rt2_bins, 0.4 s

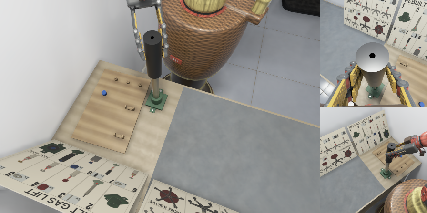R 375 21 329, 45 52 -73, 76 -65 0, 49. Camera 653 258 752, -32 -25 -92, -59 81 -1

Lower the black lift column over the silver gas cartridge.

0 129 128 103 128 128 128 179
